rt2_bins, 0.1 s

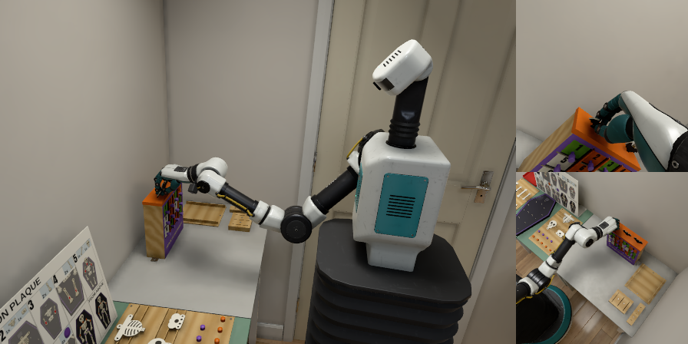R 702 -183 253, 54 -15 -83, 84 2 54, 0, tips 15 41 125, 24 53 125, 6 55 125, -10 42 56, -22 42 51. Base. Camera 172 893 831, 17 -91 -39, -98 -20 5

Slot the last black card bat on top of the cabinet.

0 130 128 128 127 142 128 254 128 128 128 128 128 128 128 128 128 128 128 128 128 128 128 128 128 128
